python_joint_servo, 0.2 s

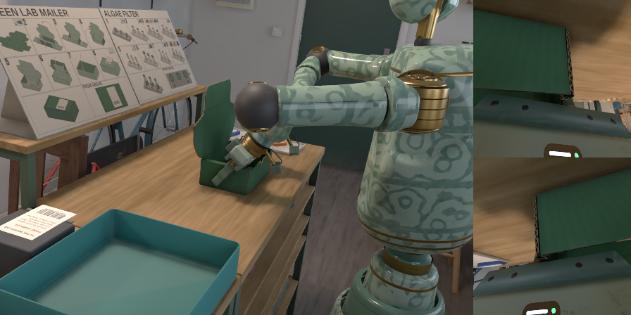R joints 101 25 -117 117 66 -86 133, 500 -88 866, 57 0 -82, 0 100 1, 9. L joints 95 31 -111 117 68 -95 125, 509 125 868, 58 8 -81, 1 99 11, 18. Torso joints 289. Base. Camera 128 1212 1321, 28 -90 -32, -94 -33 11
right.servo_j([1.754, 0.440, -2.047, 2.042, 1.158, -1.501, 2.322])
right.gripper.move(0.009)
left.servo_j([1.655, 0.535, -1.935, 2.046, 1.183, -1.664, 2.183])
left.gripper.move(0.018)
torso.move(0.289)
base.move(0.000, 0.000, 0.000)

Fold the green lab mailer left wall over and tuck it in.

right.servo_j([1.746, 0.457, -2.052, 2.048, 1.131, -1.484, 2.314])
right.gripper.move(0.007)
left.servo_j([1.647, 0.490, -1.963, 2.010, 1.207, -1.726, 2.198])
left.gripper.move(0.028)
